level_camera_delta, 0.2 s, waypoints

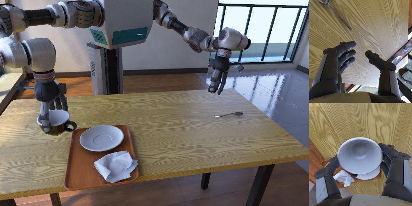R -330 423 650, 0 100 1, -5 -1 100, 95, tips 0 -59 145, 23 48 147, 0 54 146, -23 49 147. L 283 407 914, -22 92 -34, -49 -40 -77, 23, tips 0 21 145, 23 -20 147, 0 -20 146, -23 -20 146. Base. Camera 1286, 2 47 88, 100 -4 0

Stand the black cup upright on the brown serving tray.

R534500463499506500485t500519501i500488500m500484500r500488500 L500500500500500500501t500500500i500500500m500500500r500500500 B500500500
